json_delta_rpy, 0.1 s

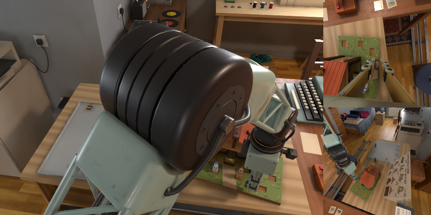R 720 -502 86, 7 -7 -99, -96 27 -9, 15. Base. Camera 185 -286 888, 73 13 -67, 16 -99 -2

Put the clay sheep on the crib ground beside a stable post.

{"arm": {"position": {"x": 6.0, "y": -12.5, "z": -3.6}, "rotation": {"roll": 0.2, "pitch": 0.3, "yaw": 1.0}, "grip": 0.00}}
